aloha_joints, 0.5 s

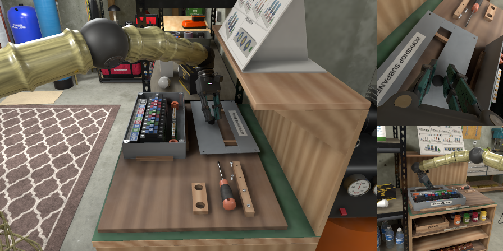R joints 102 -4 43 43 -69 -95 -44, 959 -64 69, -10 -56 -82, -99 17 0, 25. Torso joints 644. Camera 471 -844 558, 38 77 -50, 90 -44 1
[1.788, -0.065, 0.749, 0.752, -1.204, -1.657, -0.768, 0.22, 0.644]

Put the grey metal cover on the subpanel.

[1.836, -0.048, 0.776, 0.799, -1.203, -1.693, -0.749, 0.12, 0.643]
